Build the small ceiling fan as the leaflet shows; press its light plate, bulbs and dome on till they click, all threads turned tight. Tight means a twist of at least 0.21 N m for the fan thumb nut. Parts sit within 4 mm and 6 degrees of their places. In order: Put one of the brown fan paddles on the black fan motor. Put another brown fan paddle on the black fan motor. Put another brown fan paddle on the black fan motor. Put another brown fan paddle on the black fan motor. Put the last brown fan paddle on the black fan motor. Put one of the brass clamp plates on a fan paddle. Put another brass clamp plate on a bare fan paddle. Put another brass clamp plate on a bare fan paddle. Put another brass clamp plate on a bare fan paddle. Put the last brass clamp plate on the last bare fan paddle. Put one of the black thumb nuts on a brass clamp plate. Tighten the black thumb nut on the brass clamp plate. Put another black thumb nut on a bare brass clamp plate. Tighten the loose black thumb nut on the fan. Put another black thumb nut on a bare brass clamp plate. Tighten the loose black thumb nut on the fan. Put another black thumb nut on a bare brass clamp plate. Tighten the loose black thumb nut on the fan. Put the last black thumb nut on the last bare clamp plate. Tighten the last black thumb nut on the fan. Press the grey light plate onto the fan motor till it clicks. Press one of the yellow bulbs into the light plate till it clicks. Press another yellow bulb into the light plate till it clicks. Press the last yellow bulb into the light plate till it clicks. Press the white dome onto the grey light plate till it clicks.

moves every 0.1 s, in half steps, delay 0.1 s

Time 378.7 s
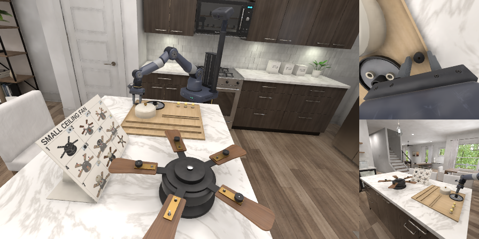C528 R423649582497598483403501523039e486555639

hold
hold
hold
hold
R501498503500500500490
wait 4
R499462502
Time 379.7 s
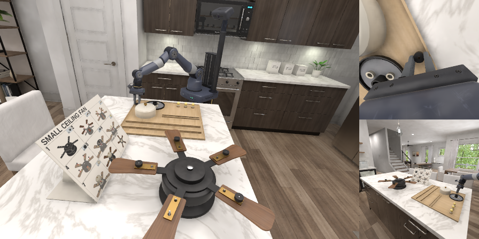C528 R423649582497599483403501523026e486555639

R499426502500496500500
R497410505500484500500
R492416510502468501500
R483416514503448499500
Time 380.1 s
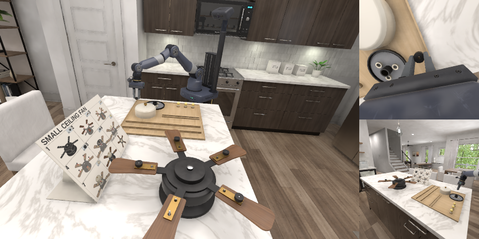C528 R423635582498599483401500514026e488551641

R480418516501434498500
R480426516501432498500
R482436515498438499500
R486452513498450499500
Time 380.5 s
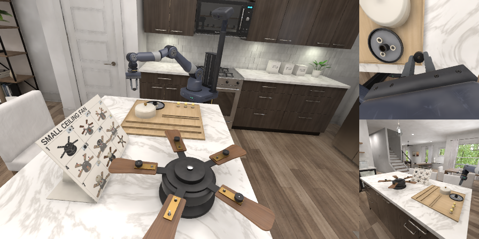C528 R419618585506599485405501468026e485553643

R490466510498464499500
R494478506498478499500
R497486505500486500500
R500490504500490500500
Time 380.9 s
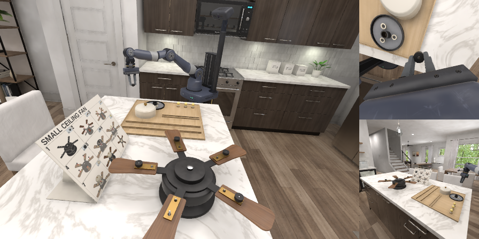C528 R416611587510599486416501446026e481559643

R501492503500494500500
hold
hold
hold
hold
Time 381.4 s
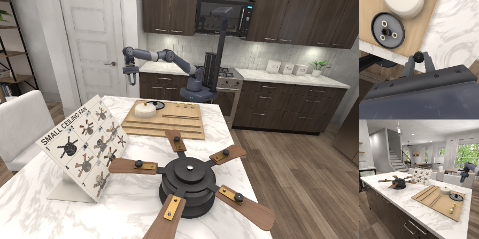C528 R416610587511599487418501443026e480561642

B497503499
B491509498
B483516497
B477522495
B471527494
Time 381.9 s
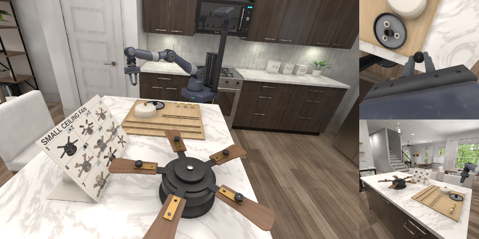C528 R420610588511599487418501443026e485560643

B466532492
B462536491
B458540491
B454543490
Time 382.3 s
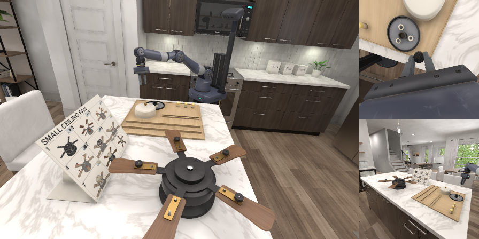C528 R438610591510599486416501445026e503560644

B452546489
B451547489
B450548489
B450548489
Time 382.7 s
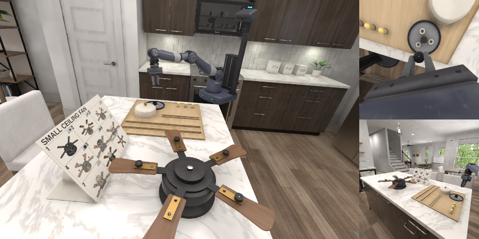C528 R463610594510599486415501448026e530561645

B452546489
B454544490
B456541491
B459538491
